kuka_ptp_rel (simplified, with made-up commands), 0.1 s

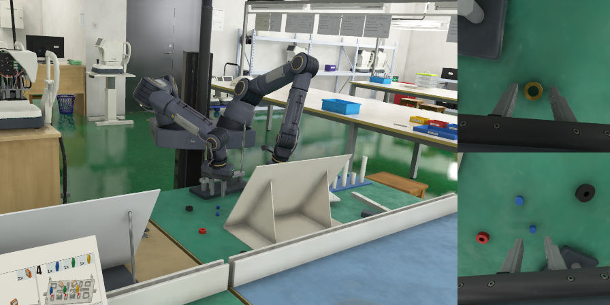R joints 14 80 43 70 -60 69 -105, 525 -54 821, -22 13 -97, -53 -85 0, 32. L joints 15 56 -4 112 -33 24 44, 337 238 770, -23 -12 -97, -47 88 0, 48. Torso joints 584. Base. Camera 1974 -493 1389, -92 30 -26, 29 95 7

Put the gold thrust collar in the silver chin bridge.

L: PTP_REL {A1 -0.05, A2 0.17, A3 -0.12, A4 0.04, A5 -0.04, A6 -0.23, A7 0.07}
